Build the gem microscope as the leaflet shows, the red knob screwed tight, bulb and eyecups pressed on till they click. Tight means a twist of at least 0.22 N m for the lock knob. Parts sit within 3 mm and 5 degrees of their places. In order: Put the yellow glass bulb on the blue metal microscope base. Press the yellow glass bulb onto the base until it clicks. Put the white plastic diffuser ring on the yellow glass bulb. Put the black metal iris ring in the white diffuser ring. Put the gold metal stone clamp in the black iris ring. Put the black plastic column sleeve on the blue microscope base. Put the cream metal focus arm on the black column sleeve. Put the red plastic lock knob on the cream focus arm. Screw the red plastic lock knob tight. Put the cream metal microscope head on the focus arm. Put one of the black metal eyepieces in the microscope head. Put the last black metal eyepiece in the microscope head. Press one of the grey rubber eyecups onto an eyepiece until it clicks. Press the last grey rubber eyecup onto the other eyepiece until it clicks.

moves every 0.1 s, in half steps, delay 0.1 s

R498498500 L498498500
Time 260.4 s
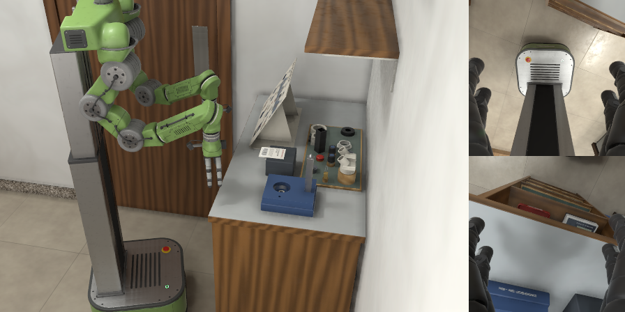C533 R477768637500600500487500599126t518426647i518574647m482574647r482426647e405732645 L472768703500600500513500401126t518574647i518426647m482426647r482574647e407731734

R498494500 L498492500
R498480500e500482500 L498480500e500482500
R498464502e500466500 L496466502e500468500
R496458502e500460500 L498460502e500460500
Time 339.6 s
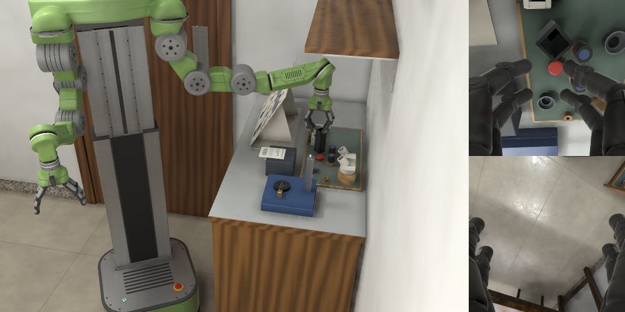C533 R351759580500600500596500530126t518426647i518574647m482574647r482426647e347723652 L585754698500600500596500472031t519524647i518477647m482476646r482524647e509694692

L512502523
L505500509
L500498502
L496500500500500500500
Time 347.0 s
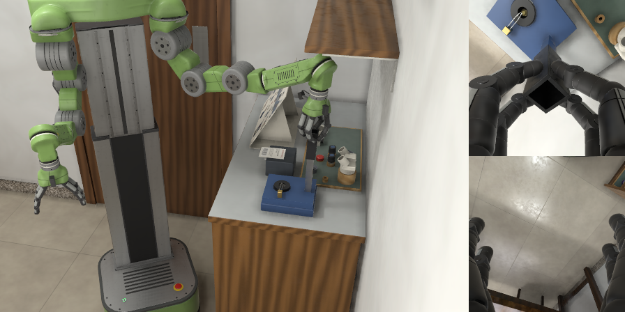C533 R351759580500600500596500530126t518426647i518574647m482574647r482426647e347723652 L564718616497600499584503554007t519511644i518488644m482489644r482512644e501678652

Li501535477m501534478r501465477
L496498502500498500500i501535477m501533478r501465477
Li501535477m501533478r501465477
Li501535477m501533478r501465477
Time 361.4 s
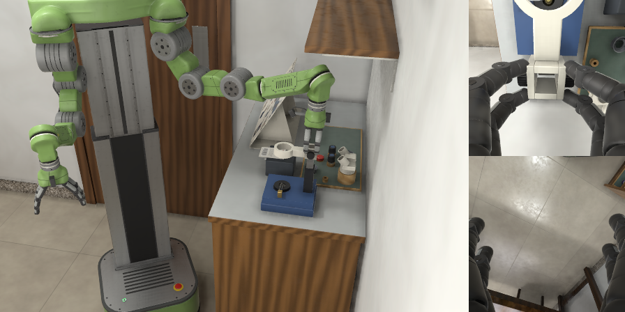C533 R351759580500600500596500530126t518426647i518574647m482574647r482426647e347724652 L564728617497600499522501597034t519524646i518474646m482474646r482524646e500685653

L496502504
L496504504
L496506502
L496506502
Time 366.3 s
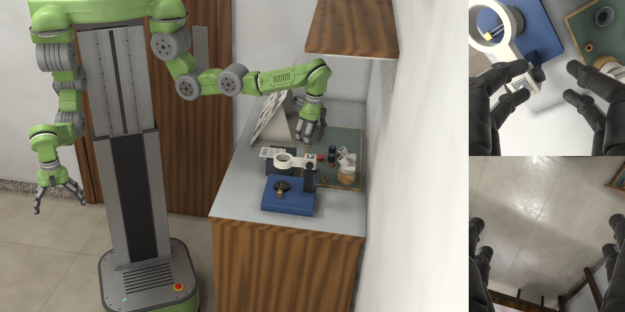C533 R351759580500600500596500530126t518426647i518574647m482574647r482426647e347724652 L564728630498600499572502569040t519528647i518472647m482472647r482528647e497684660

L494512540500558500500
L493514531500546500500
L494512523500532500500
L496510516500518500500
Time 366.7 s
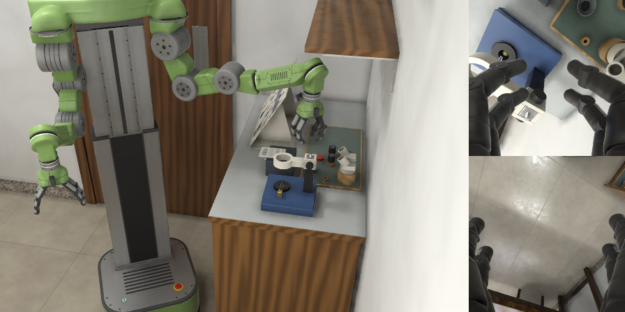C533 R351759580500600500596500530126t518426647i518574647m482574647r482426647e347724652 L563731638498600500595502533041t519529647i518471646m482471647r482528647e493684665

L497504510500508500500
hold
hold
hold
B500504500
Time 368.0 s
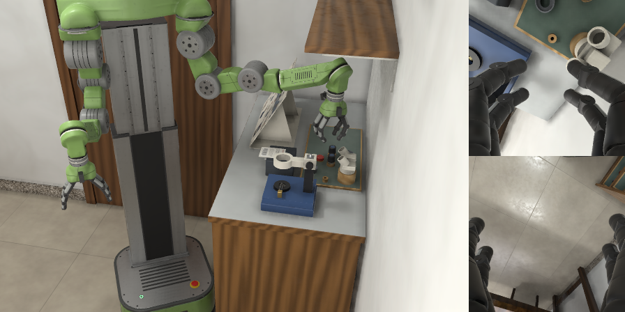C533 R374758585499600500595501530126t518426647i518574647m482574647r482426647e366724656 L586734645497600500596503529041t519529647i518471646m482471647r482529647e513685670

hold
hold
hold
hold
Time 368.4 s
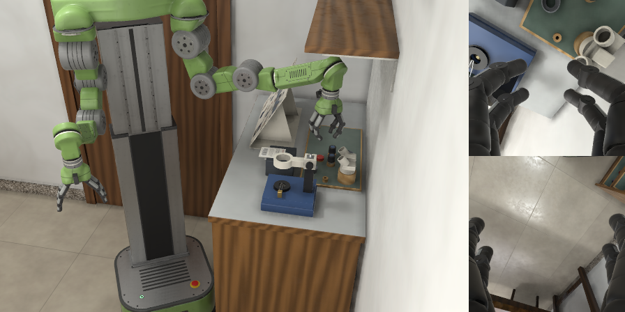C533 R368760584501600500596499529126t518426647i518574647m482574647r482426647e366724656 L580731643499600500596501529041t519529647i518471646m482471647r482529647e512685670

hold
hold
hold
hold
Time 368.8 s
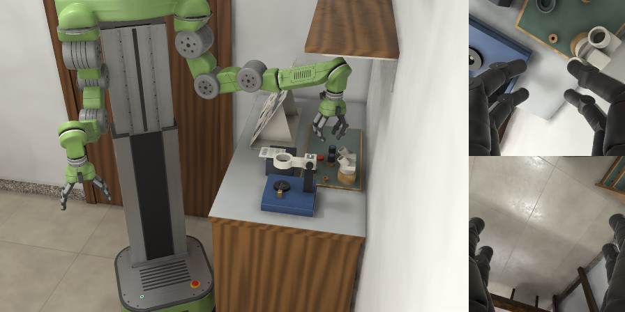C533 R372759585500600500595500530126t518426647i518574647m482574647r482426647e366724656 L584733644498600500596502529041t519529647i518471646m482471647r482529647e513685670

L490494515500508500500
L497500534500518500500
R504498502 L501514556500536500500e492514525
L501526572498554500500e487520531
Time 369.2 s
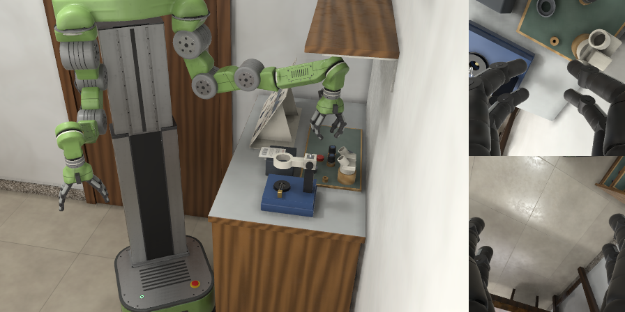C533 R370759584500600500596500530126t518426647i518574647m482574647r482426647e366724656 L582732647498600500597502523041t519529647i518471646m482471647r482529647e512685672

L499536572498568500500
L496542564500574498500e485522527
L493546556500576498500e486530523
L491546547500576498500
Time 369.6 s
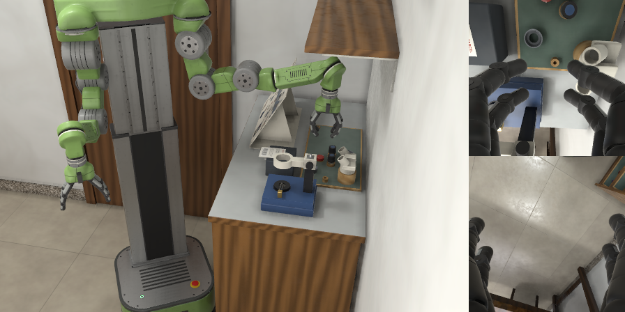C533 R371759585500600500595500530126t518426647i518574647m482574647r482426647e366724656 L582742663499600500595501468042t519529647i518471646m482471647r482529647e508691680

L494548544500578498500
L496550542500578498500
L496552542500576498500
L494554542500576498500
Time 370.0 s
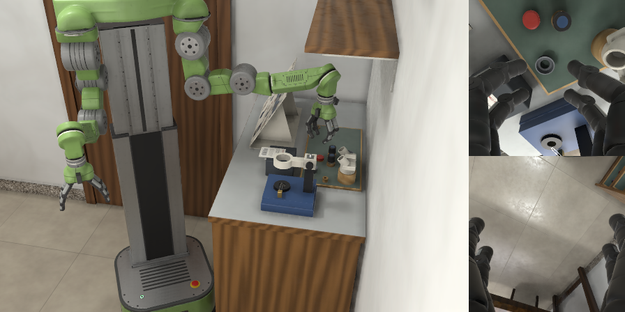C533 R371759584500600500596500530126t518426647i518574647m482574647r482426647e366724656 L582751671499600500566500425042t519529647i518471646m482471647r482529647e506694682

L494556542500574498500
L494556540500570498500
L492554537500562500500
L493548533500548498500
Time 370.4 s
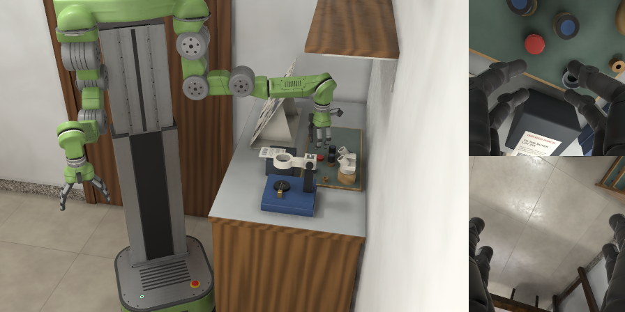C533 R371759585500600500596500530126t518426647i518574647m482574647r482426647e366724656 L581764680500600500516500401042t519529647i518471646m482471647r482529647e504698686

L494536524500532498500
L494522516500518498500
L497508508500508498500
L498502504500502500500
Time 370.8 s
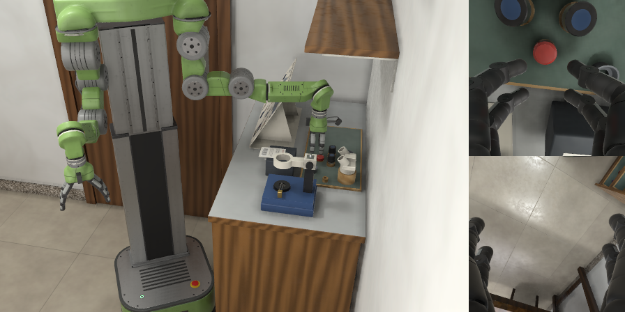C533 R371759585500600500596500530126t518426647i518574647m482574647r482426647e366724656 L581772686500600500489500401042t519529647i518471646m482471647r482529647e504701688

L498498502
hold
hold
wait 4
L500512502
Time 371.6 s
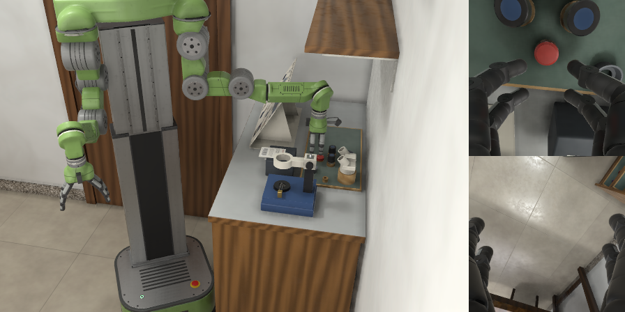C533 R371759585500600500596500530126t518426647i518574647m482574647r482426647e366724656 L581773686500600500488500401042t519529647i518471646m482471647r482529647e504701688

L502526502
L500536502
L498540500
L498532500
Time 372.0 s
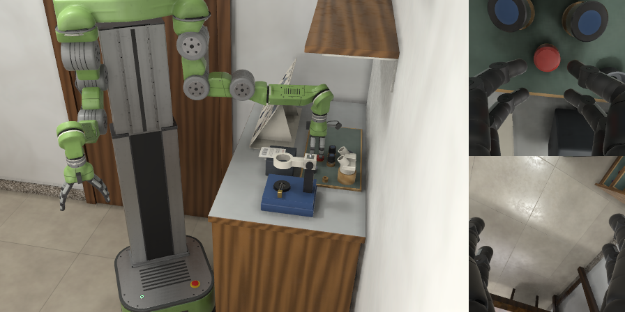C533 R371759585500600500596500530126t518426647i518574647m482574647r482426647e366724656 L581778686500600500488500401042t519529647i518471646m482471647r482529647e505703688

L500518502
L498508502
hold
hold
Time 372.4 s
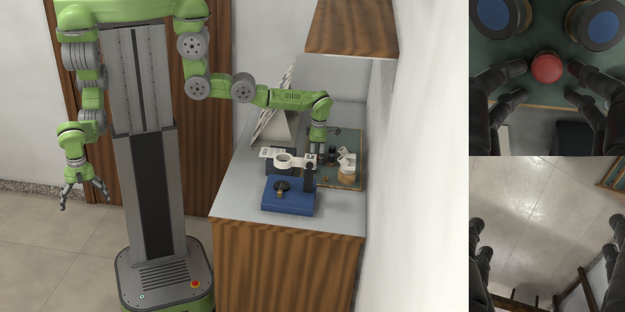C533 R371759585500600500596500530126t518426647i518574647m482574647r482426647e366724656 L581784686500600500488500401042t519529647i518471646m482471647r482529647e506705688

L496498502
hold
hold
hold
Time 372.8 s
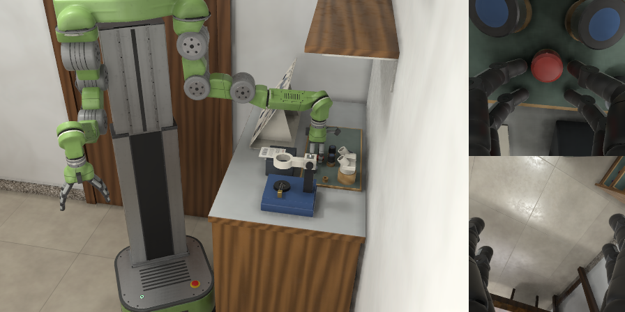C533 R371759585500600500596500530126t518426647i518574647m482574647r482426647e366724656 L581784686500600500488500401042t519529647i518471646m482471647r482529647e505705688

L496496500t500494500i500505501m500507500r500494500
Lt500489500i500511501m500512500r500488500
Lt500489500i500512500
L498498502t500492497i500512496m500513496r500487496
Lt500482492i500527488m500525488r500476489
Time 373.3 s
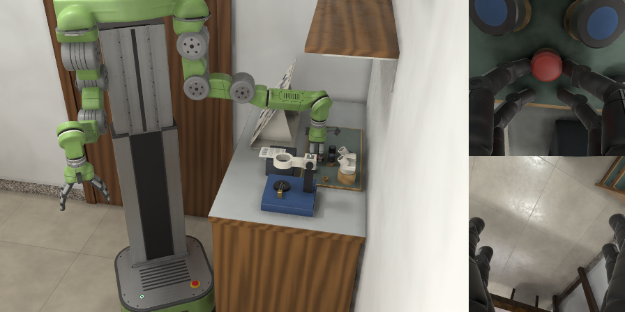C533 R371759585500600500596500530126t518426647i518574647m482574647r482426647e366724656 L581783686500600500488500401028t519521647i518477648m482482647r482518647e505705688

Lt500474487i500538479m500533480r500467481
Lt500473487r500474484
Lt500473487i500537480m500521488r500479488
Lt500474487m500520488r500480488
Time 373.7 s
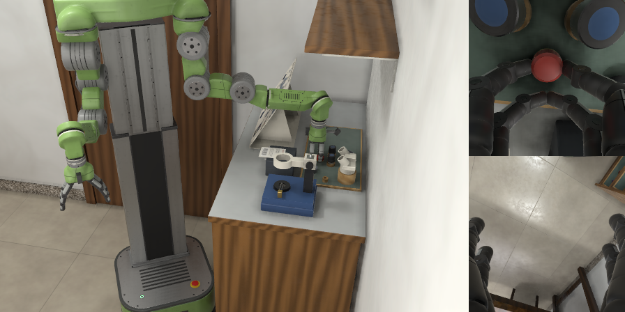C533 R371759585500600500596500530126t518426647i518574647m482574647r482426647e366724656 L581784686500600500488500401025t519520646i518479646m482495640r482505641e505705688

hold
hold
L498484500500496500500
L496468498500486500500
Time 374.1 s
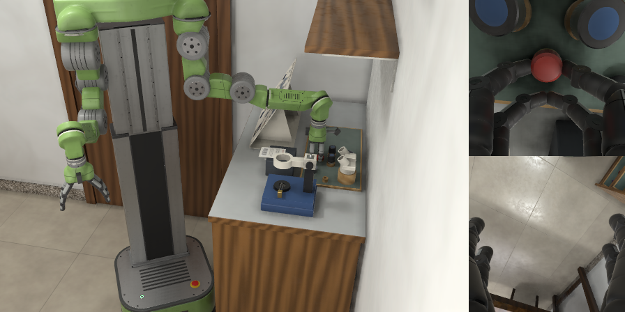C533 R371759585500600500596500530126t518426647i518574647m482574647r482426647e366724656 L581783686500600500488500401024t519519646i518479646m482495640r482505641e505705688

L495452489500466500500
L490442477500444500500
L489440467500432500500
L488446463500426500500
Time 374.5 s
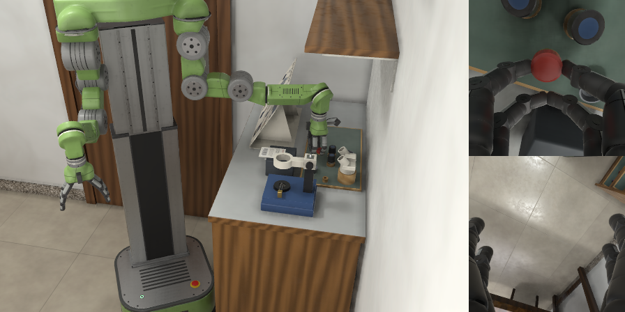C533 R371759585500600500596500530126t518426647i518574647m482574647r482426647e366724656 L580772682501600500520500402024t519519646i518479646m482495640r482505641e503703687

L490452463500424500500
L490458463500422502500
L492458463498422502500
L491462467498424500500
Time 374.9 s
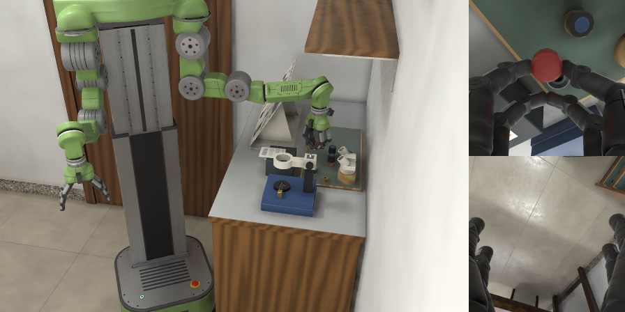C533 R371759584500600500596500530126t518426647i518574647m482574647r482426647e366724656 L578762674500600500571500430024t519519646i518479646m482495640r482505641e501702684

L489464467500424500500
L489464469500424502500
L489464469500424502500
L491466469500424500500
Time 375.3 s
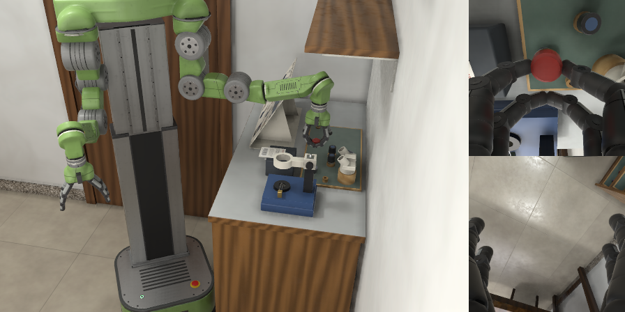C533 R371759584500600500596500530126t518426647i518574647m482574647r482426647e366724656 L576755666500600500598500480024t519519646i518479646m482495640r482505641e501702681

L491468467498422500500
L491468469498422500500
L491468471500424500500
L491470471500424502500
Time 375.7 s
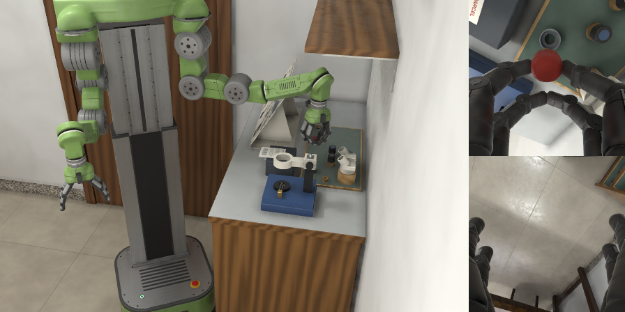C533 R371759584500600500596500530126t518426647i518574647m482574647r482426647e366724656 L575748659501600500592499539024t519519646i518479646m482495640r482505641e501702678

L491470469500424502500
L489468469500424500500
L489468467500424500500e503484486
L489470467498424500500e501474486
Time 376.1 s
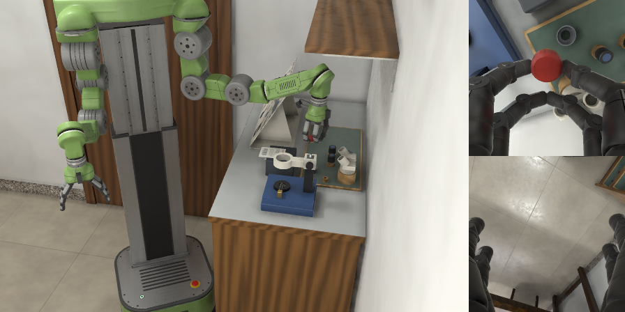C533 R371759585500600500596500530126t518426647i518574647m482574647r482426647e366724656 L573741652500600501555499583024t519519646i518479646m482495640r482505641e503701675

L489470467498424500500e501474486
L489468467500422500500
L490470463500424500500
L490470461498424500500
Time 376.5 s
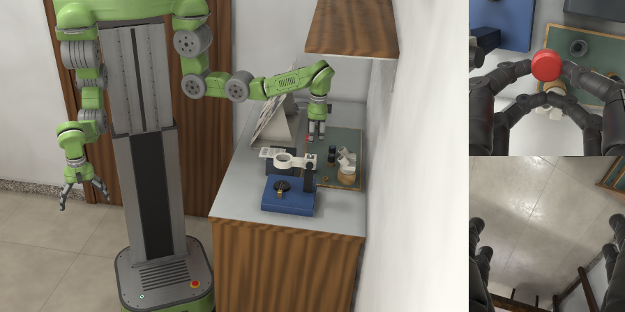C533 R371759584500600500596500530126t518426647i518574647m482574647r482426647e366723656 L571735644500600500500500600024t519519646i518479646m482495640r482505641e503696672

L488472457498424500500
L486474454500424500500
L485476450500426500500
L485482446498428500500
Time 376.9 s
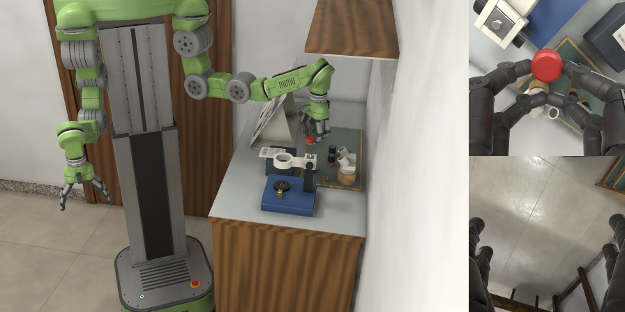C533 R371759584500600500596500530126t518426647i518574647m482574647r482426647e366724656 L569729634500600500445500583024t519519646i518479646m482495640r482505641e505695667

L485490448498438500500
L484498454500452500500
L489504469500468500500
L492506481498480500500
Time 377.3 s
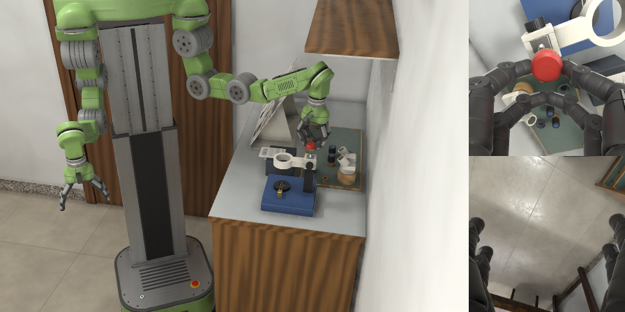C533 R371759584500600500596500530126t518426647i518574647m482574647r482426647e366724656 L566728623500600501415499553024t519519646i518479646m482495640r482505641e505693661

L495502491498490500500
hold
hold
R498498502 L498500504498500500500
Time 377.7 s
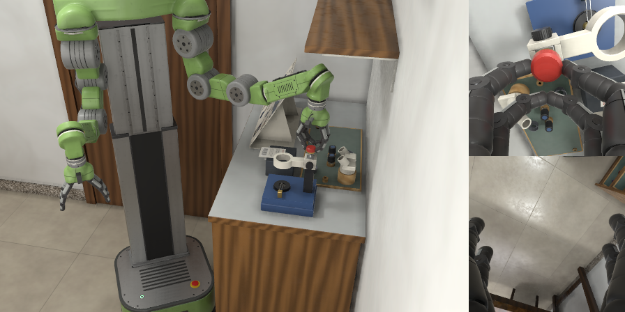C533 R371759585500600500596500530126t518426647i518574647m482574647r482426647e366724657 L566729621500600500412500547024t519519646i518479646m482495640r482505641e505694660

L498506504
L498508504498500500500e498502504
L500506504e496500504
Le498502502
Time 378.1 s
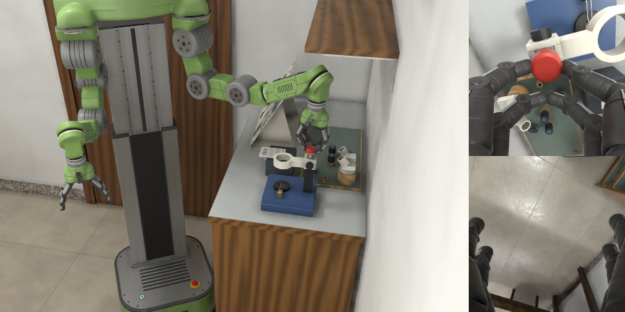C533 R371759584500600500596500530126t518426647i518574647m482574647r482426647e366723657 L566731621500600499412500547024t519519646i518479646m482495640r482505641e505695660

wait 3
L496498502
L496500502
L498504502
L498506502e498498502
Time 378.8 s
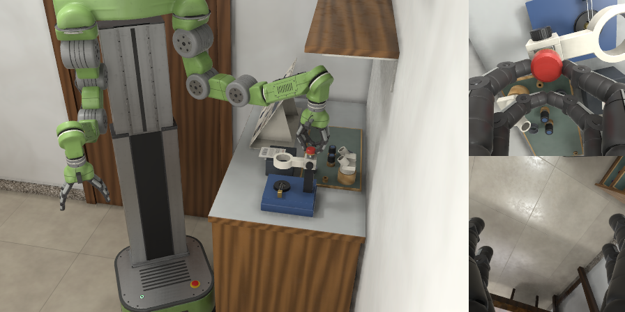C533 R371759585500600500596500530126t518426647i518574647m482574647r482426647e366723657 L566731621500600499412500547024t519519646i518479646m482495640r482505641e505695661

L498506500e496494502
L498506502e498500502
L496506502e498502502
L498506502e498500502
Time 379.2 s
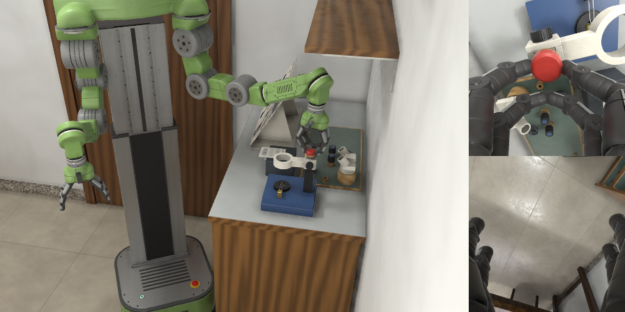C533 R371759584500600500596500530126t518426647i518574647m482574647r482426647e366723657 L566733621500600499412500547024t519519646i518479646m482495640r482505641e504695661

L498504502t499474487i501538479m500521487r500479487
hold
L496498502
hold
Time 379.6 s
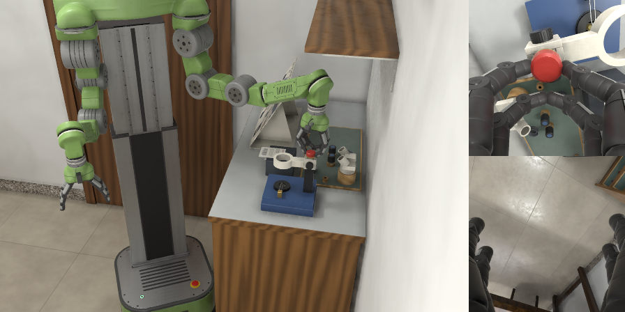C533 R371759584500600500596500530126t518426647i518574647m482574647r482426647e366723657 L566734621500600499412500547024t518519645i518479646m482495640r482505641e504695661

hold
L500498500500522500500i501538480m500520488e500486500
L504498498500548500500t501475488i501537480r500480488
L505498494500574500500
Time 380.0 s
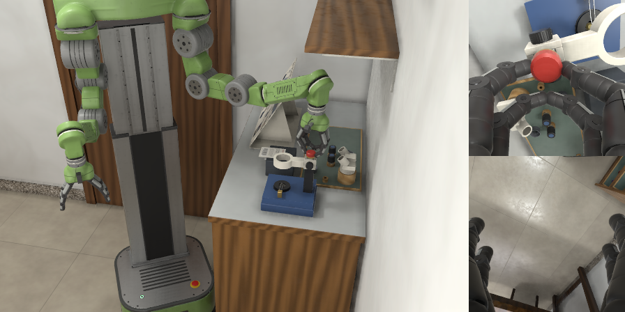C533 R371759585500600500596500530126t518426647i518574647m482574647r482426647e366723657 L566734621500600499415500552024t518519645i518479646m482495640r482505641e504694661

L507498491500594500500i501536481m500519489
L505498488500602500500e505470492
L501498486498604500500e505474492
L497498486498604500500t499476489r500481489
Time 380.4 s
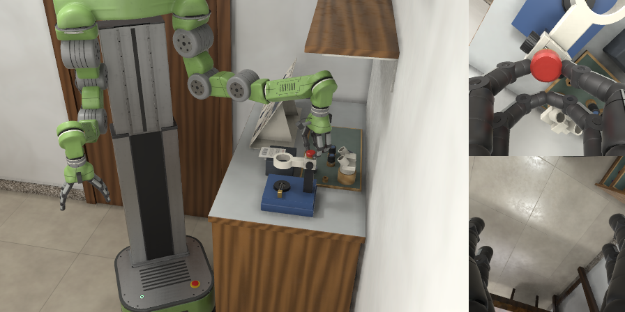C533 R371759584500600500596500530126t518426647i518574647m482574647r482426647e366723657 L568734619499600500464500593024t519519645i518479646m482495640r482505641e505689660

L493498485500606498500
L491498485500604498500e499496490
L489498487500604500500e501506490
L485498490500604500500e497504492
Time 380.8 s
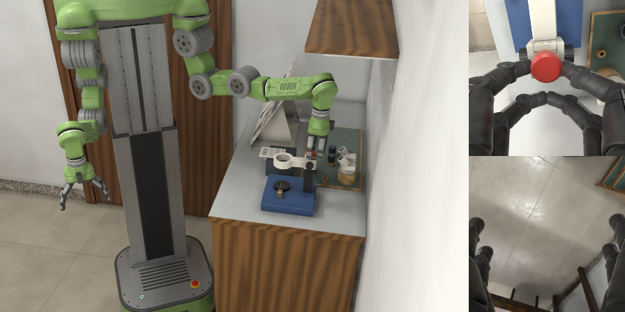C533 R371759584500600500596500530126t518426647i518574647m482574647r482426647e366723657 L568734615499600500541500591024t518519645i518479646m482495641r482505641e506685658

L483498492500604500500e492504495
L480498494500602500500e490502497
L480498498500602500500e488502499
L478498502500604500500e488504501
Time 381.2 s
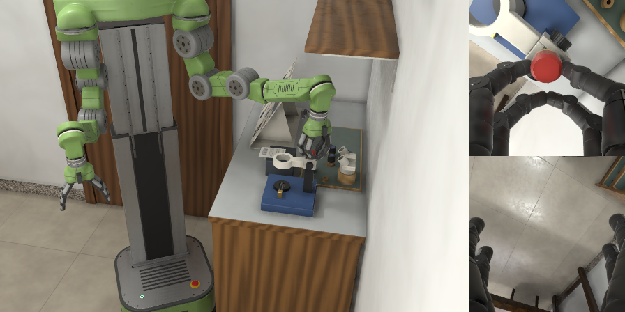C533 R371759584500600500596500530126t518426647i518574647m482574647r482426647e366723657 L566734612499600501594501535024t518519645i518479646m482495641r482505641e505686657

L478498504500604500500e485504505
L479498508500604500500e485504507
L481498512500604500500e485500509
L483498514500604500500e485504511
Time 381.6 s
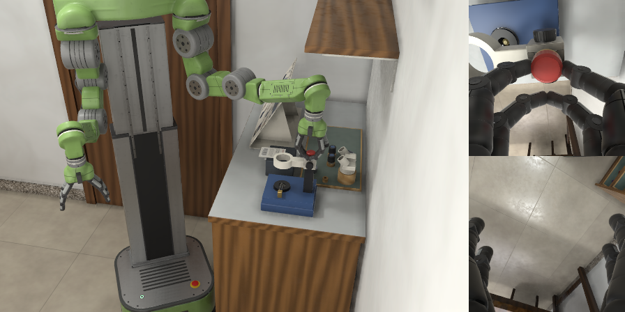C533 R371759584500600500596500530126t518426647i518574647m482574647r482426647e366723657 L562734612500600501591500458024t518520646i518479646m482495641r482505641e501687658

L484498517500602500500e487508511
L488498519500604500500e489508511
L492498519500600500500e493506509
L494498518500580500500e495504508
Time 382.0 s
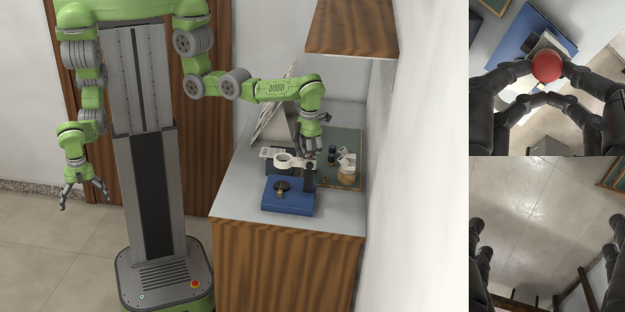C533 R371759584500600500596500530126t518426647i518574647m482574647r482426647e366723657 L559734615501600500524500403024t518520646i518479646m482495641r482505641e498688661

L497498514500558500500e498504504
L497498508500530500500e500504500
L497498506500508500500
L498498504
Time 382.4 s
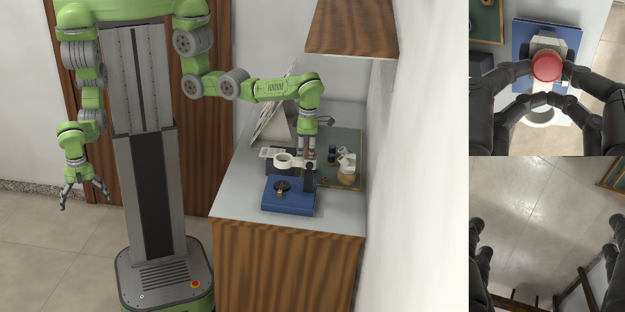C533 R371759584500600500596500530126t518426647i518574647m482574647r482426647e366723657 L559734617501600500489500401024t518520646i518479646m482495641r482505641e497689662

hold
Lt500481492i500527488m500514492r500486492
Lt500493498i500510497m500505498r500495498
Lt500501500i500499500m500499500r500501500
Lt500501500m500499500r500501500
Lt500501500i500498500m500499500r500501500
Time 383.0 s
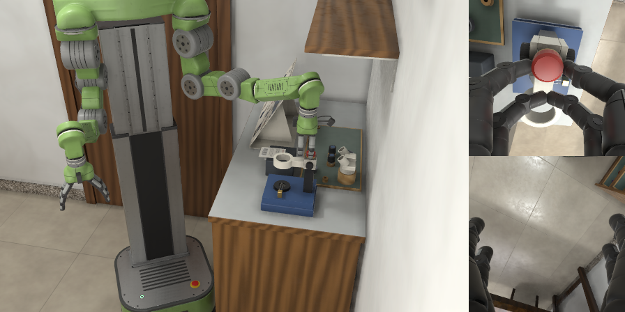C533 R371759585500600500596500530126t518426647i518574647m482574647r482426647e366723657 L559734617501600500489500401028t518522646i518478646m482494641r482507641e498689662

Lt500501500i500498500m500498500r500502500
Lt500504500i500495500m500493501r500507501
Lt500506500m500486503r500513503
Li500498500m500485504r500514504
Lt500501500m500488504r500512504
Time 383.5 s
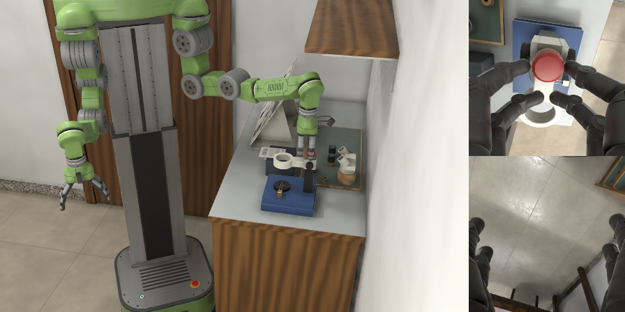C533 R371759584500600500596500530126t518426647i518574647m482574647r482426647e366723656 L559735617501600500489500401036t518526646i518474646m482487642r482513642e498689662

Lt500498500m500492502
Lm500496501r500504501
L498498502500498500500
L498498498500478500500r500502500
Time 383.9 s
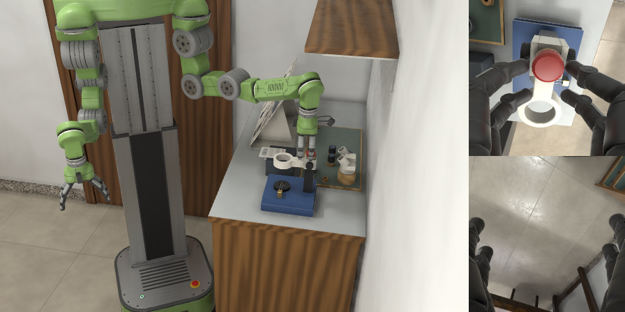C533 R371759585500600500596500530126t518426647i518574647m482574647r482426647e366723656 L559734617501600500489500401037t518527646i518474646m482475646r482525646e498689662

L499498494500454502500
L499498490500428502500m500499500
L503498488500406500500
L505498488500396500500
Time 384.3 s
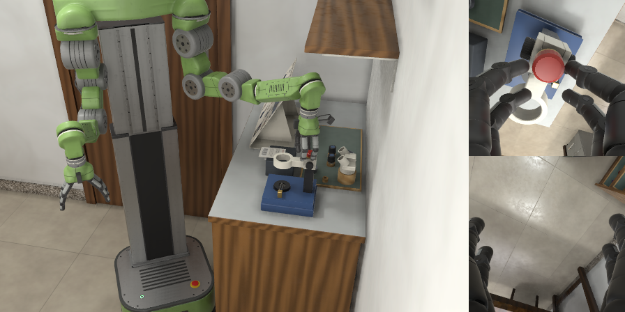C533 R371759585500600500596500530126t518426647i518574647m482574647r482426647e366723656 L559734616500600500522500402037t518526646i518474646m482475646r482526646e499690660

L507496489500396500500
L509496491500396500500e515506487
L513498493498396500500e513498491
L514498497500394500500e513498493
